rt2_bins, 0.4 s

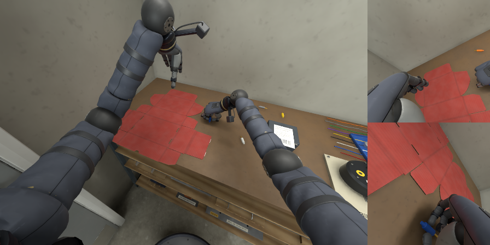R 710 -57 820, 24 -4 -97, 16 99 0, 5, tips 18 32 107, 18 61 108, 6 43 74, -10 40 66, -21 39 60. L 612 107 1116, 0 0 -100, -100 0 0, 96, tips 15 12 123, 21 -106 124, 4 -106 125, -13 -107 122, -28 -104 102. Base. Head 8 45. Camera 131 11 1365, 70 10 -71, 14 -99 0

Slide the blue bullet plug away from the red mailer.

0 128 128 128 128 128 128 255 128 132 128 129 124 128 128 128 128 128 128 128 128 128 128 128 128 128 128 128 128 0 128 128 128 128 128 128 128 128 128 128 128 128 128 128 128 128 128 128 128 128
